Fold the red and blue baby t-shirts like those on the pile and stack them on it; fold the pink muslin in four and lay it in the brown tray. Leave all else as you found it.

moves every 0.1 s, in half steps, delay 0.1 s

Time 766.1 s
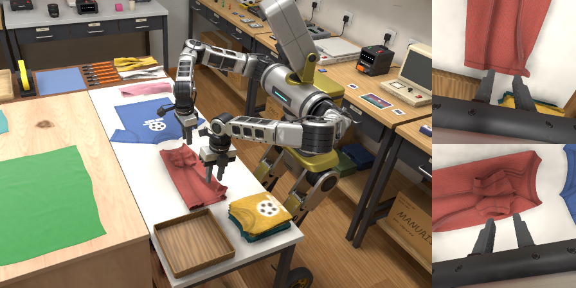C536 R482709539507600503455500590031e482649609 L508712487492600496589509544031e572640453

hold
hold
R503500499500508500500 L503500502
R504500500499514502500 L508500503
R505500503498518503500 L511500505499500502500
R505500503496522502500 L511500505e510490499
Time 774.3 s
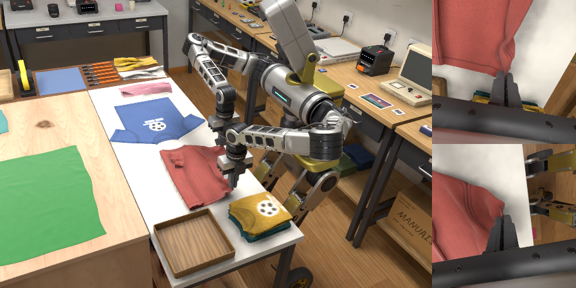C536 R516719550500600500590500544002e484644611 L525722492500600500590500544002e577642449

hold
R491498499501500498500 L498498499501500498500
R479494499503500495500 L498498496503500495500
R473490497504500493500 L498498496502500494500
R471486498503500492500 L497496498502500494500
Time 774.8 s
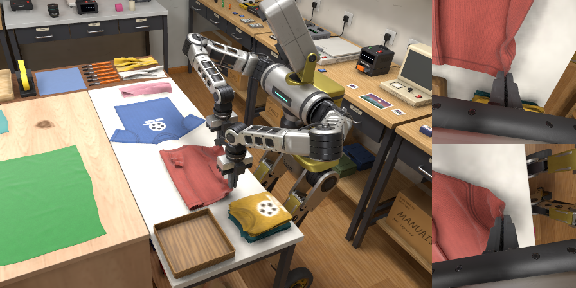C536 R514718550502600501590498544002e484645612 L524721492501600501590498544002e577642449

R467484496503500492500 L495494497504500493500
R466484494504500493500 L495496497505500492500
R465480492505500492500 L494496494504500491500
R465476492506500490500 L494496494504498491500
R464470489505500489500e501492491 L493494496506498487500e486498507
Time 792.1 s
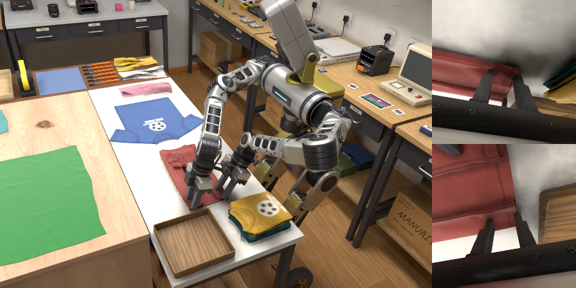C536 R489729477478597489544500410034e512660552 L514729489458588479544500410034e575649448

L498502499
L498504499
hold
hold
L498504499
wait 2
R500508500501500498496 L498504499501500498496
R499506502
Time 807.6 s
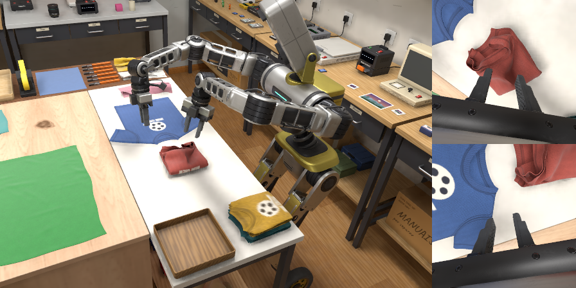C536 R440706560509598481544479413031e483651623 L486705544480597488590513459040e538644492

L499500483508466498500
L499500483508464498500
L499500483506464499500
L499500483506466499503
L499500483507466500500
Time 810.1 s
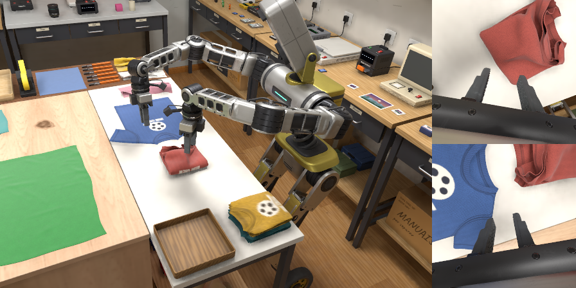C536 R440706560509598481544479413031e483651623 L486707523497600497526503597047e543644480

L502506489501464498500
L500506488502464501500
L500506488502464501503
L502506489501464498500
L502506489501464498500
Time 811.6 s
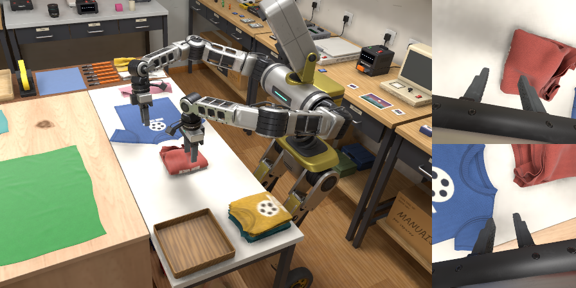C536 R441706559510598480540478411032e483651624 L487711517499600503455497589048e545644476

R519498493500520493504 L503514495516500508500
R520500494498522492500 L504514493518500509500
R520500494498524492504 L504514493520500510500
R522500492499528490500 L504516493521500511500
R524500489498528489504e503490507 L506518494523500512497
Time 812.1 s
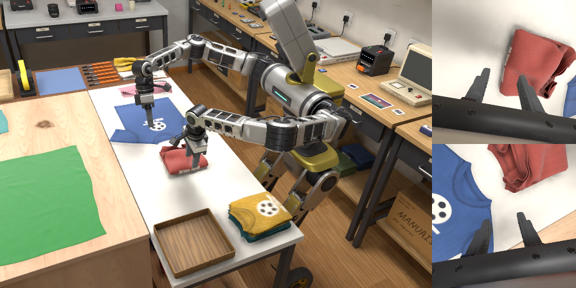C536 R446705558513596477519475405044e483650626 L488715515491598519457479588047e551649466

R524500489498530489500e503492509 L505516496523500512500
R525500490499530487505 L503514495524500511500
R526500488499532487500 L502514497526500512500
R528500487499532487505 L502516497527500513500
R528500487499532487500 L502514497527500513500
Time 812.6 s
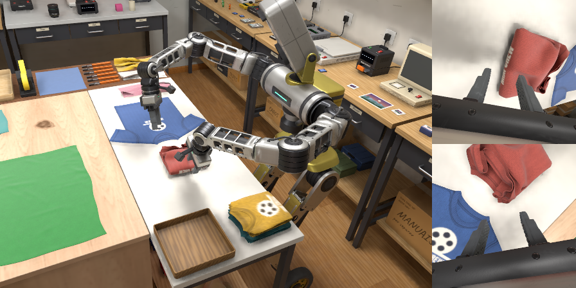C536 R452705555516594471488473404058e484649629 L489719514480589541460455580044e560658456

R528500487499534487500 L501512498525500513500e532536476
R527500484498534484500 L500510500520500510497e522526484
R527500484499534483503 L500508500515500507497
R527502484499532483500 L499508502509500504500
R530502483499532483500 L498506503505500503500
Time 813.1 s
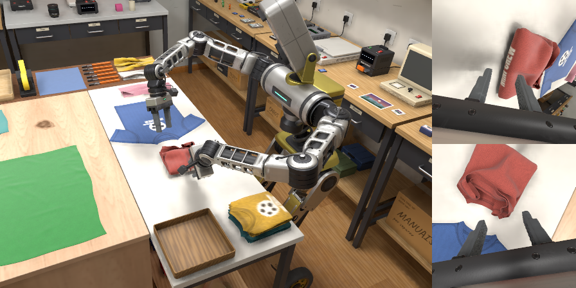C536 R461706550519591464452477415061e485649632 L489722514472577557465437569041e567667450

R530504483500532481500 L497506505503500502500
R527504484500532481500 L498508506503500502500
R528506482500530481500 L497506508503500502500
R526506481500530481503 L496504507503500502500
R526506481499530483500 L495504508504500500500
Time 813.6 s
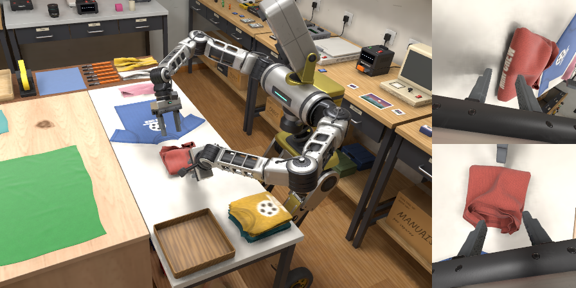C536 R468707546523588459429486431063e485649633 L488724515471575559467434567041e567669450

R525508480499528483500 L496504509504500500500
R524508482499528483500 L496502509503500502500
R524510482501526484500 L495502508503500502500
R520510480500518488500 L494502510503500502500
R518512479500512493500e497496486 L494500513
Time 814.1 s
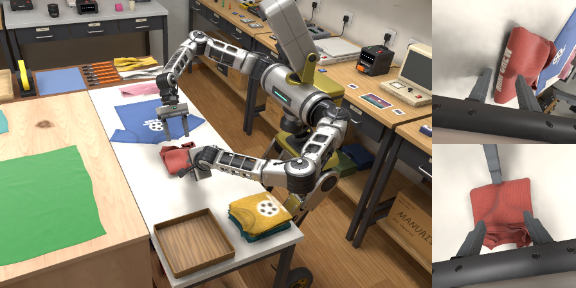C536 R474709540524584452412499452064e485649633 L487725518470573562468431565041e567671451

R518520479e496496483 L494500517
R518524479 L490500520
R515526481 L490500520
R512524484 L492500516
R508514491 L495500508
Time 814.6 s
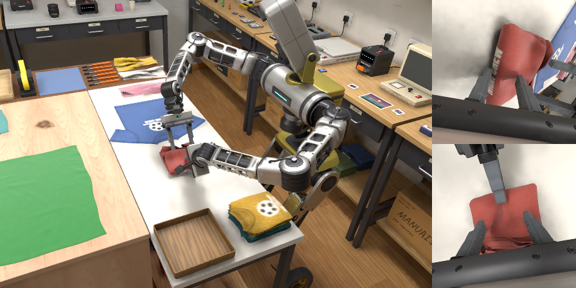C536 R479715535524584451410500455064e484649629 L485725523470572562468431565041e563672453

L498500503
hold
hold
R497514501
R496526502
R498530503 L499500502
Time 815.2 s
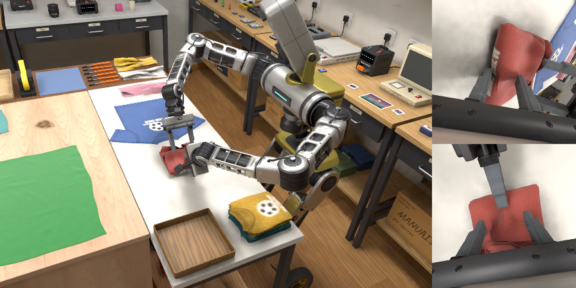C536 R479718534525584451410500455064e483651627 L484725523469572562468431565041e562672454

R498524503
R498518503 L498498503
R499510502 L498500503501500503495
R499506502499500502497 L498500503
R500502500 L498502503500500500494
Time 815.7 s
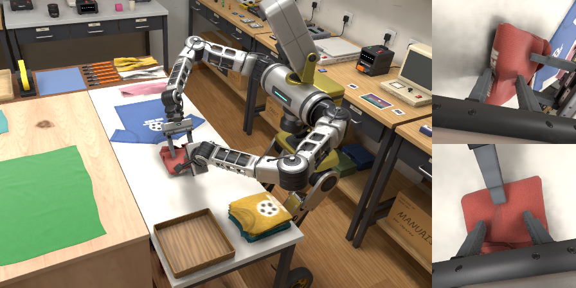C536 R479723535524584451410500455064e483653627 L484725524469572562468430565036e562672454

L496502507
L497502508500500500492
hold
hold
hold
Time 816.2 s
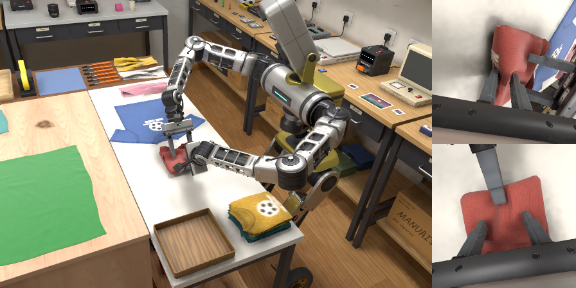C536 R479723535524584451411499455061e483653628 L483725525469572562469430564022e561672455

R500500500500500500503 L499502502500500500493
hold
R500500500500500500497
hold
L500500500500500500494
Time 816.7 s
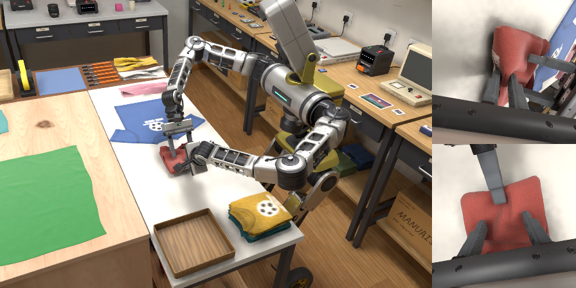C536 R479723535524584451411499455061e483653628 L483725526469572562469430564015e561672455

L499500502
L499500502500500500497
hold
R500500500501500498503
L500502500
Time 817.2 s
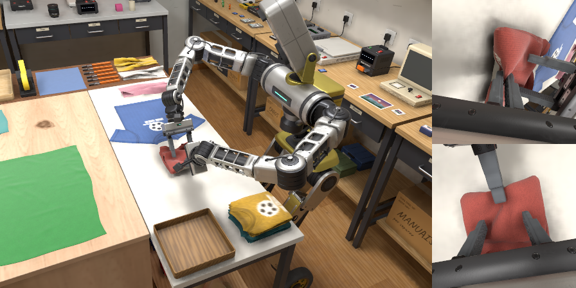C536 R479723535524584451410499455061e483653628 L483725526469572562469430564005e561672455

R500500500500500500500
R502500501500500500497 L500500500500500500490
hold
R500500500 L500500500
hold
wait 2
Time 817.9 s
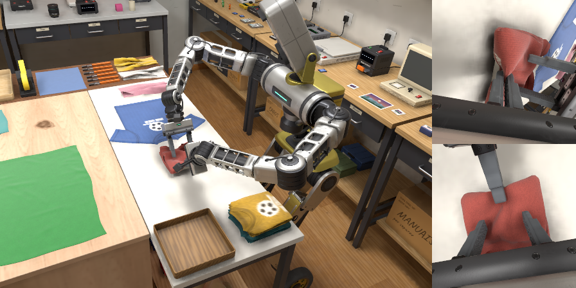C536 R479723535524584451410500455061e483653627 L483725526469572562469430564004e561672455

R500500500500500500503
hold
hold
R500500500500500500497
hold
hold
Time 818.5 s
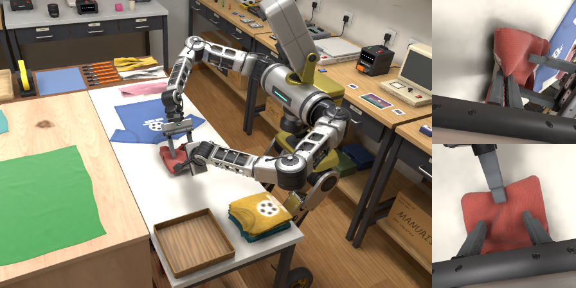C536 R479723535524584451410500455061e483653627 L483725526469572562469430564004e561672455

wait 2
R496500509
R491500518
R489502524500500500503
R488502526
R487502527
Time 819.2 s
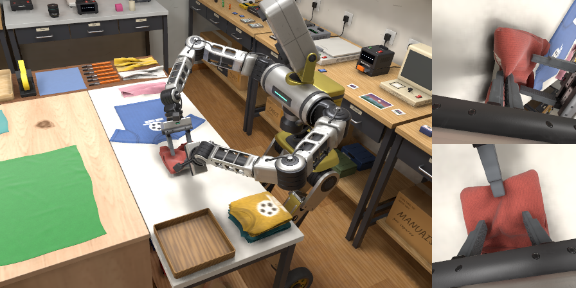C536 R477723538524584451410500455061e484654630 L483725526469572562469430564004e561672455

R485502526500500500497
R487502527
R486502529
R486504529
R486506529
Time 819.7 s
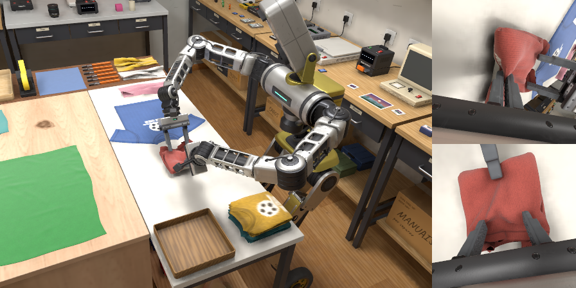C536 R473724546524584451410500455061e485655638 L483725526469572562469430564004e561672455

R487508532
R487508532
R486506534500500500503
R484504532
R484502532500500500497
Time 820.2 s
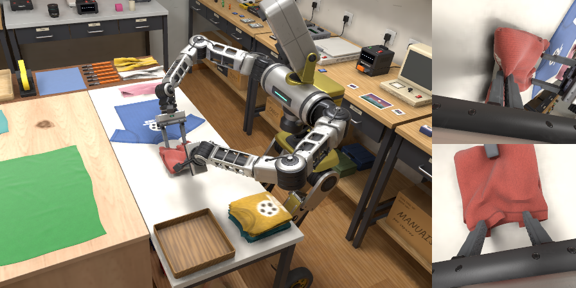C536 R470725555524584451410500455064e488657644 L483725526469572562469430564004e561672455

R484500532
R484496528
R487488525
R487476520
R486468517
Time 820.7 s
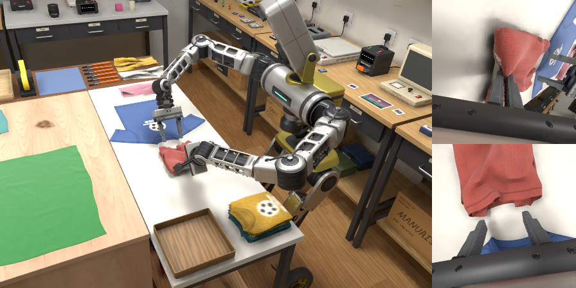C536 R466724562524584451411500455061e490658648 L483725526469572562469430564004e561672455

R486468517501500503503
R486470517502498504500
R484472514504494505495
R481476511506492506493
R481478511505492508500
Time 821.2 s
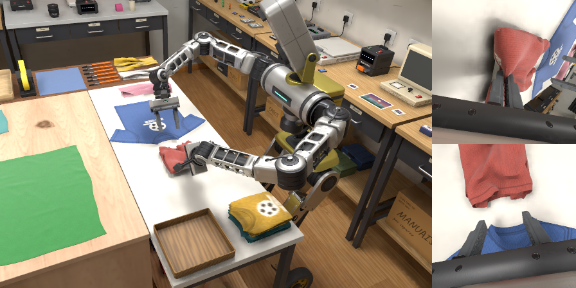C536 R462716567523585453412498453057e491655650 L483725526469572562469430564004e561672455

R479478510505492508497e500482493
R477480509505492508500
R477480506505492508500
R478482508506492506500
R478482505504492505496
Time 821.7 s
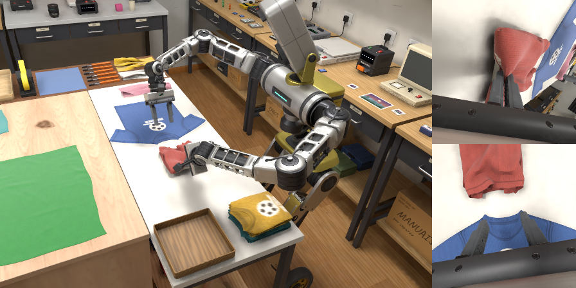C536 R456710570520589459416494446054e490652647 L483725526469572562469430564004e561672455

R476484504503494507500
R481488504503496507500
R489492502502496504500
hold
hold
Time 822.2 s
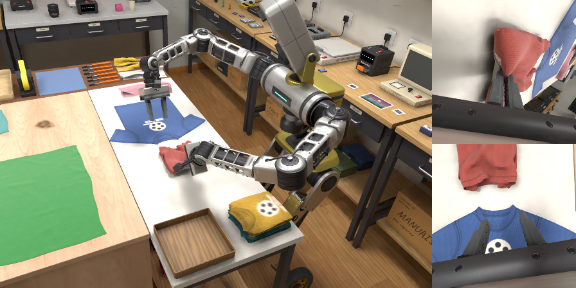C536 R451706571518591462419492442050e490650645 L483725526469572562469430564004e561672455

hold
L499486502495500497500
L498470503492500495500
L498460503488500492500
L499458502488500492500
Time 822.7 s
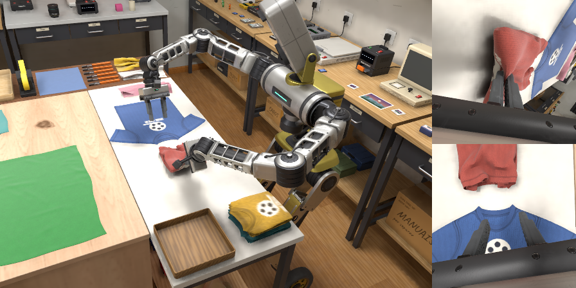C536 R451707571518591462419492442050e490650645 L483721526471575559467434567004e559667456

L499454502485500493500
L501450503484500492500
L500446500481504493500
L501442498477508492500
L502436497474510493500
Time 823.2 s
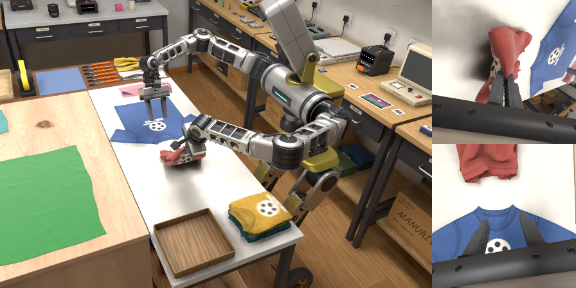C536 R451707571518591462419492442050e490650645 L483709526476584549464446576004e556657460

L505434496472510492500
L506438494470512491500
L505442492470512491500
L508450488474518495500
L512456484478524500500
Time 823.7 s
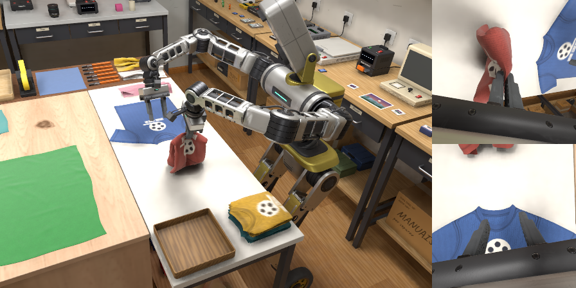C536 R451707571518591462419492442050e490650645 L484693525487595527469470590004e551642470

L516460475483528504500e512470503
L522462466484532506500
L527464458482532505500
L530466453482532505500
L534470448482534505500
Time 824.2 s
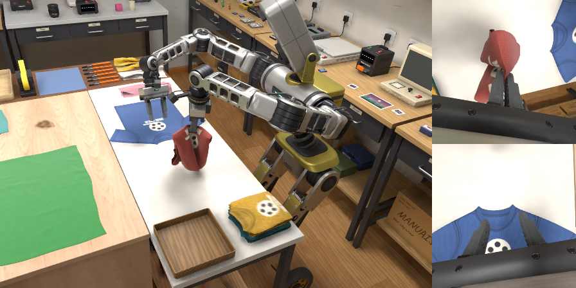C536 R451707571518591462419492442050e490650645 L490681516489599512498488599004e556633469

L535474446482534505500
L536480444483532504500
L536486444484532506500
L536492447484532506500
L536498447481532507500
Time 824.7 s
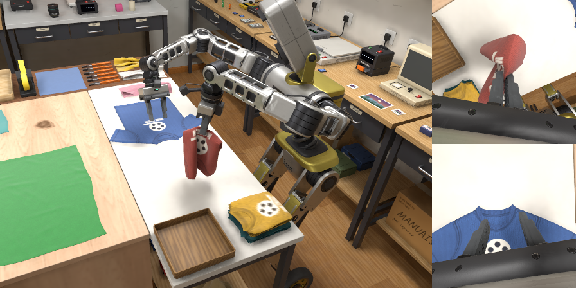C536 R451707571518591462419492442050e490650645 L499675501485599501529504596004e568632459

L536500447481532507500
L537500446481530507500e556502469
L540500445481530507500
L540498445483530508500
L539500447484528506500
